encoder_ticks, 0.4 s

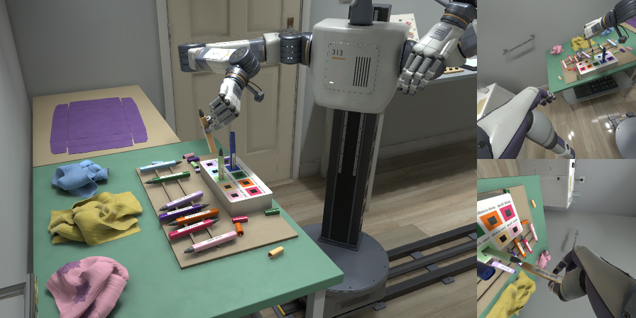R joints 82 61 -76 122 36 -70 1, 598 -269 1026, 57 -56 -60, 69 73 -2, 4, tips 15 34 124, 16 61 125, 7 45 64, -10 42 58, -22 41 52. L joints -9 125 36 117 132 -61 18, 411 212 1163, -19 -9 -98, -87 47 13, 96, tips 15 12 123, 21 -106 124, 4 -106 125, -13 -107 122, -28 -104 102. Torso joints 636. Base. Camera 1511 245 1456, -81 -38 -45, -42 91 0
2976,2737,1184,3441,2452,1248,2065,4,15,34,124,16,61,125,7,45,64,-10,42,58,-22,41,52,1945,3472,2455,3383,3552,1349,2251,96,15,12,123,21,-106,124,4,-106,125,-13,-107,122,-28,-104,102,636,0,0,2048

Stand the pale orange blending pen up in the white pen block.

2856,2642,1097,3476,2093,1187,2163,0,15,40,122,16,56,124,7,45,64,-11,42,57,-21,41,53,1945,3472,2455,3384,3552,1349,2251,96,15,12,123,21,-106,124,4,-106,125,-13,-107,122,-28,-104,102,636,0,0,2048
